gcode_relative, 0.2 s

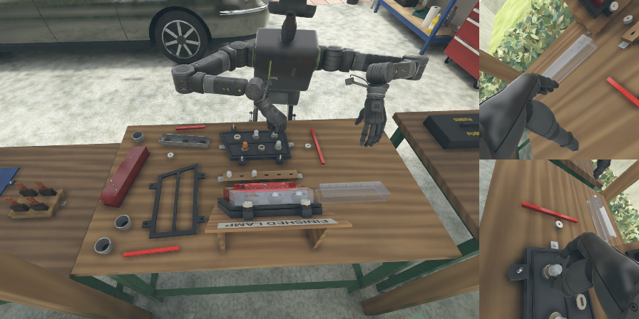R 402 -24 58, -1 0 -100, 37 93 -1, 15, tips 15 26 124, 15 69 126, 7 43 73, -10 41 65, -22 39 60. L 463 300 136, 0 0 -100, -100 1 0, 96, tips 15 12 123, 21 -106 124, 4 -106 125, -13 -107 122, -28 -104 102. Base. Camera 1169 -103 783, -63 -7 -77, -10 100 -1

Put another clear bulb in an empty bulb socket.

T1 G91 G1 X0.4 Y0.0 Z14.0 A0.0 B0.0 C0.0 S14.9
T1 M100 (middle) -0.9 1.2 1.4
